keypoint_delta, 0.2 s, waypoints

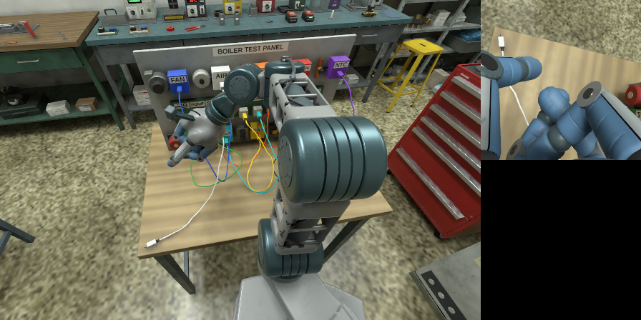R -159 432 391, -65 76 -3, 27 26 93, 6, tips 0 -39 158, -23 0 98, 0 -14 135, -1 0 151. Base. Head 9 50. Camera 697, 0 76 65, 100 0 0

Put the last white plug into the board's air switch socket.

R472536484508499468500501479t500500500i500500500m500504505r504500497 B500500500 E500500
